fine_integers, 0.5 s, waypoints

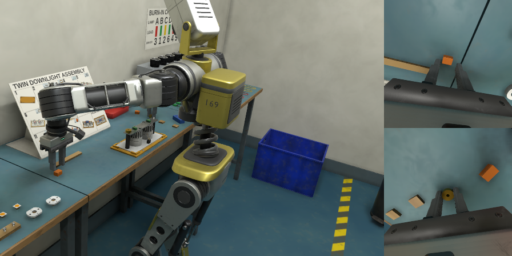R 423 -422 14, 0 0 -100, 95 -32 0, 25. L 402 279 43, 0 0 -100, -3 100 0, 34. Base. Camera -421 1150 713, 33 -86 -38, -90 -41 13
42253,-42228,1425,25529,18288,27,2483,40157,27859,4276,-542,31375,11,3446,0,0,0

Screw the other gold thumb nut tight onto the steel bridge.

39395,-37467,8470,21946,22442,87,43,40140,27861,4247,-540,31375,10,3445,-6,5,1
